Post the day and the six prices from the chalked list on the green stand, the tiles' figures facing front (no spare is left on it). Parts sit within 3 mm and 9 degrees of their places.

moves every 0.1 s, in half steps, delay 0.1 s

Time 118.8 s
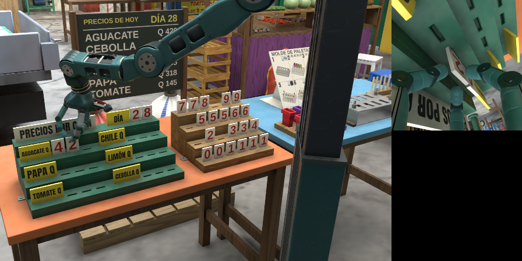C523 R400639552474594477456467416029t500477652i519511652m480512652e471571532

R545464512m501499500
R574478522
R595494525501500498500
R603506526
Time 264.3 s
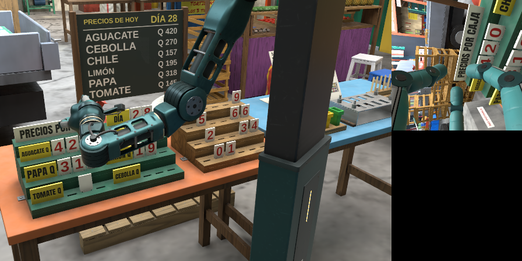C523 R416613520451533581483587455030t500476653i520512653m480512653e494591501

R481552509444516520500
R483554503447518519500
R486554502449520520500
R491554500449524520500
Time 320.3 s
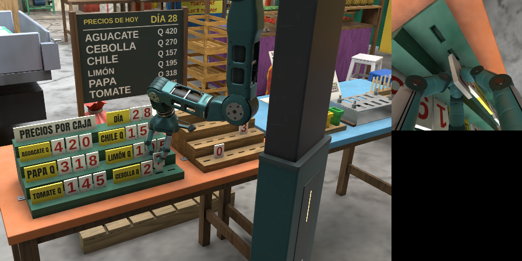C523 R470660556482597482453476415002t500493651i512507653m494503651e533602524

R502520501
R500522500
R500518500
R500514500
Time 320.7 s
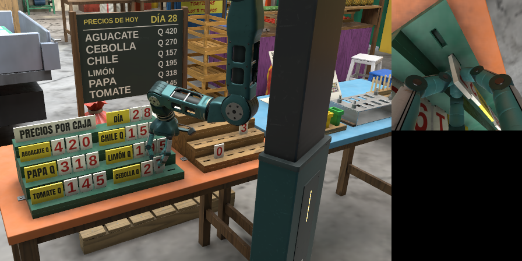C523 R471664556482597481455475414002t500493651i512507653m494503651e533602524

R500508500
hold
hold
Rt500511493i480488487m515491489
R500500500t500501497i490494493m504497495
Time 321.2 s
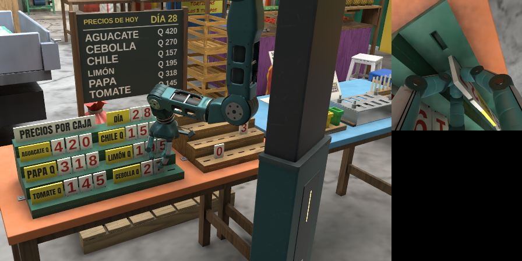C523 R471666556482597481455475414002t500493651i512507653m494503651e533602524

R500498500t500489500i503502498m492505500
R500496500t500486502i507504500m487507502
R500488500t500485502i508504500m486508503
R502476501t500493501m492505502
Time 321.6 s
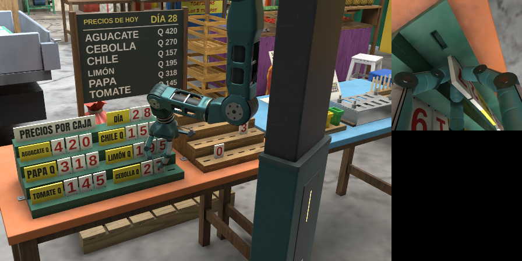C523 R471665556482597481455475414019t500481652i516509652m485508652e533602524

R505462503t500498500i502501500m497501500
R510456507t500501500
R527466517
R546480528
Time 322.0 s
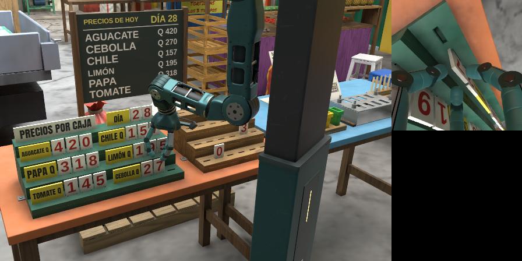C523 R472657557482597481455475414029t500477652i520511652m481511652e533602523

R567488540501500503500
R583490550
R590492553504502502500
R589492555505502503500
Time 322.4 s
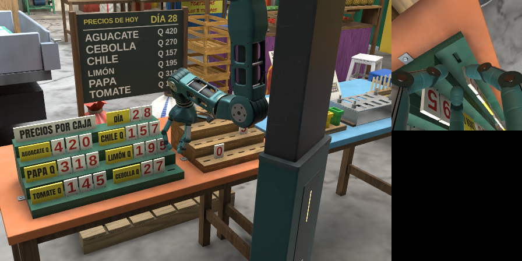C523 R488654566481596481455474414028t500478652i519511652m481511652e538601517

R589492555506502501500
R589494555506502501500
R587494554
R586494552504500502500
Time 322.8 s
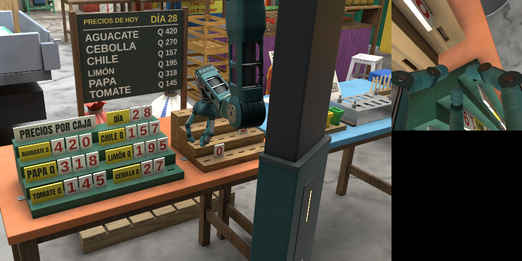C523 R507653577478596485454476414028t500478652i519511652m481511652e536600510

R574504546
R556520535503500499500
R534538522
R515550509
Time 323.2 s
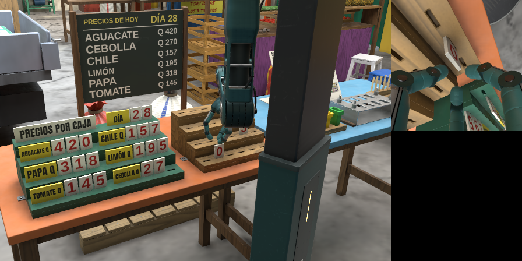C523 R522655586477596486455477414028t500478652i519511652m481511652e530601513

R505544503
R502530501
R500514500
hold
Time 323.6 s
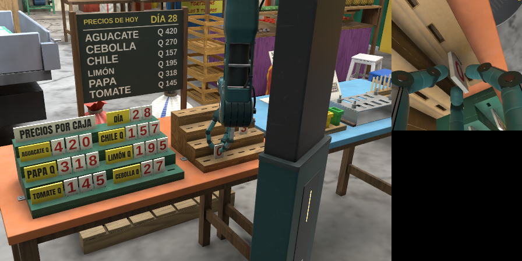C523 R523663587478597486455477414028t500478652i519511652m481511652e529601514

hold
R499504502t500503500i498499500m502499500
R499508502t500505500i496498500m504498500
R499508502t500505500
R500506500t500505500i496498500m504498500
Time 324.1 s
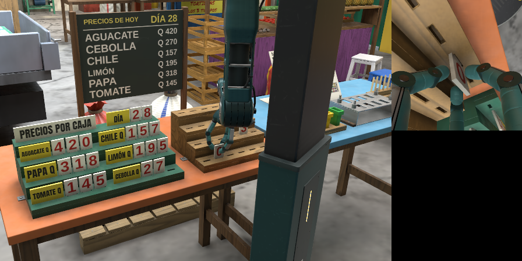C523 R523664587478597486454477414024t500480652i518510652m482510652e529601514

Rt500505500i496498500m504498500
Rt500505500i496498500m504498500
R500500500t500505500i496498500m504498500
R500498500t500505500i496498500m504498500
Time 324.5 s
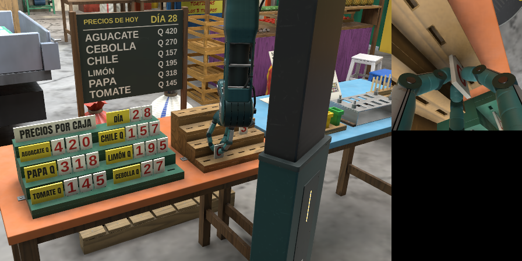C523 R523665587478597486454477414013t500487653i513508652m487508652e529601514

R500490500t500501500i501500500m504498500
R500478500m505497500
R496462498i500500499
R490454493t500499500m505497500
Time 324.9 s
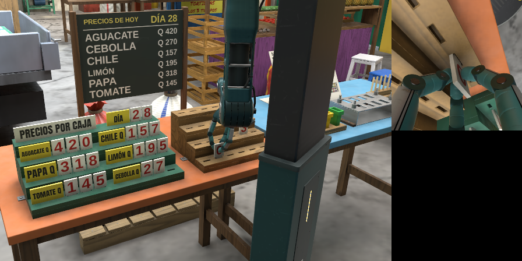C523 R523663587478597487454478414009t500489653i514508653m490506653e529601514

R467462480t500504498i495497497m504497497
R444474465t500510495i487493493m511493492
R423486453496500498500t500515492i481489489m517490487
R412494448t500515491i479488487m518489486
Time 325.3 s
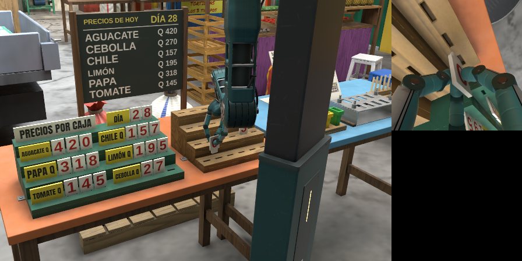C523 R516655583478597487454478414004t500491652i513507652m494503652e531601511

R408498446495500497500t500514492
R408498446495500497500
R408498446495500497500
R412502448494500499500
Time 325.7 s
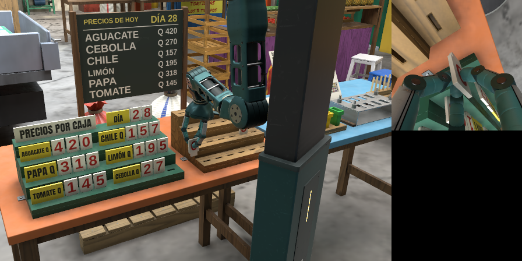C523 R497654572481597484454477414002t500493651i512507652m495503651e538601513

R427512457
R450522470
R475528484
R494526495
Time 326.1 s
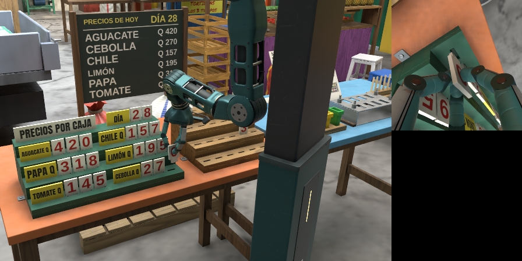C523 R481656562482597482453476415001t500493651i512507652m495503651e537601519

R500516500
hold
hold
hold
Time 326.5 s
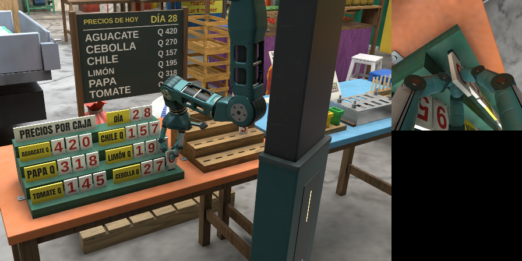C523 R480660562481597482453475415001t500493651i512507652m495503651e537601520

R500504500501502503500
R500510500502504505500
R501516498502504505500
R500520500
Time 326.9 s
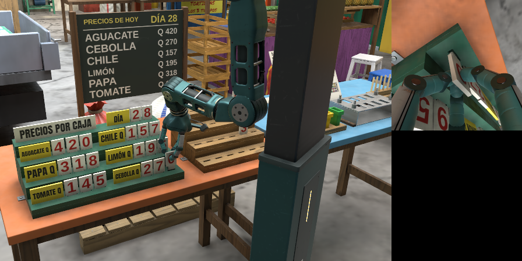C523 R480661562479596483453474416001t500493651i512507652m495503651e538601519

R500518500
R499514502
R500508500
hold
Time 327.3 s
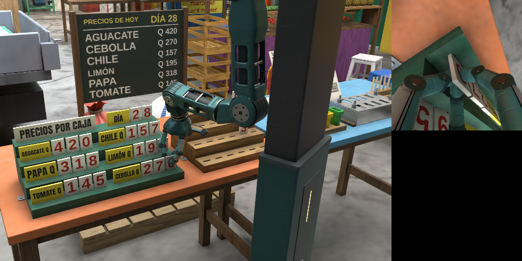C523 R480665562478596483452474416001t500493651i512507652m495503651e538601519

hold
Rt500512493i481489488m517490488
R500498500t500504496i488493492m508495493
Rt500488500i503502498m491505499
R500496500t500480502i513508501m480512502
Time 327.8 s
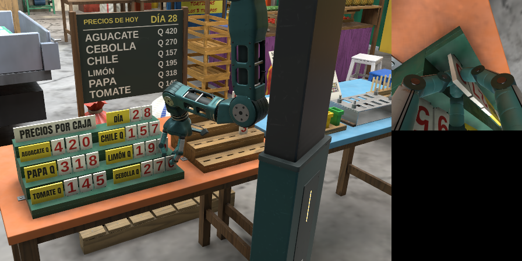C523 R480665562478596483452474416003t500492650i512507651m494503650e538601519

R500484500t500480503i515509502m478513503
R500470500t500486501
R500452500t500494500i505503500m494504500
R501434498
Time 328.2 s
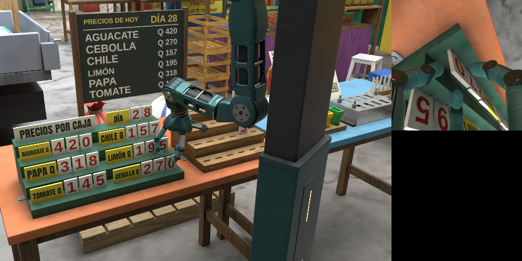C523 R480660562478596483452474416045t500470652i527515653m473515653e539601518

R503412493
R509400485
R518414471
R523438460
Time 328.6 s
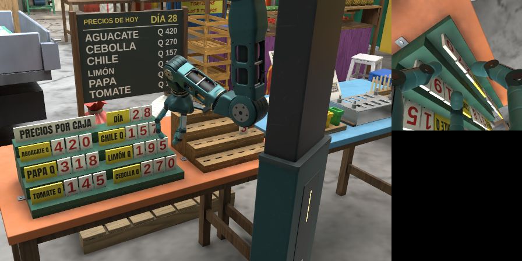C523 R482641559478596484452475416046t500469652i527516652m473516652e538601519

R522466462
R517486473
R509496486
hold
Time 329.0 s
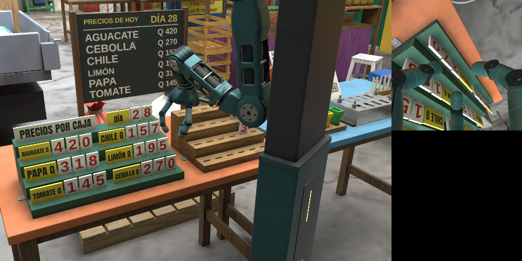C523 R486634552478596484452475416046t500469652i527516652m473516652e543601517

hold
hold
hold
hold
hold
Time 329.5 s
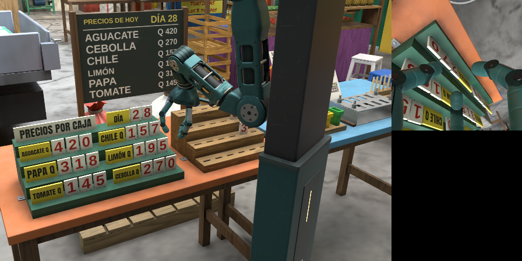C523 R486634552478596483452474416046t500469652i527516652m473516652e543600517

hold
R500500500
hold
hold
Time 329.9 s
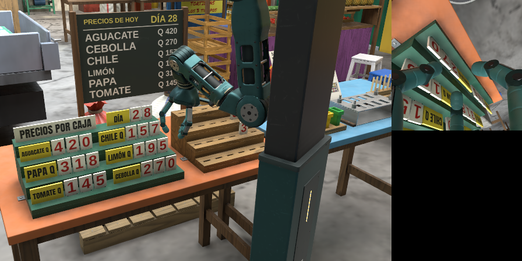C523 R486634552478596483452474416046t500469652i527516652m473516652e543600517

hold
hold
hold
hold
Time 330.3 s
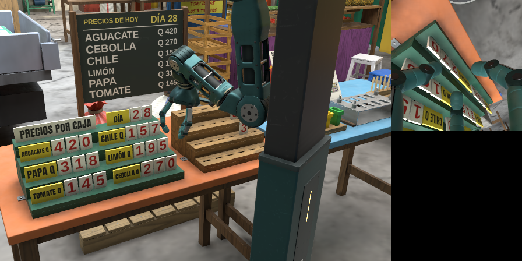C523 R486634552478596483452474416046t500469652i527516652m473516652e543600517

done
